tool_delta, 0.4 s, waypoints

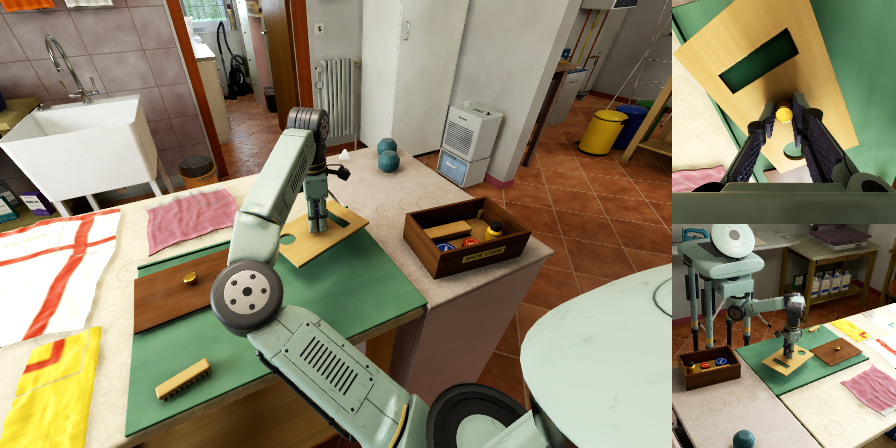R -62 466 600, 0 100 0, 22 0 -98, 21. Base. Camera 567, -2 62 78, 100 3 0

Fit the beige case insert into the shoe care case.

R516504454500500487494 B500500500
